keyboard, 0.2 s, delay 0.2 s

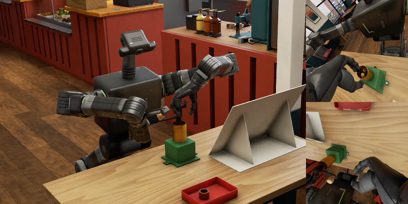R -67 686 1682, 3 18 98, 6 98 -18, 22, tips 15 28 124, 24 66 126, 6 66 125, -10 40 66, -22 39 60. L 92 684 1822, 0 100 0, 99 0 -15, 34, tips 15 -22 124, 24 -71 126, 6 -71 125, -10 -40 66, -21 -39 60. Base. Camera 1736, -2 33 94, 100 6 0

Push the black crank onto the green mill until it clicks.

R> x1 L> f4 w1 x1
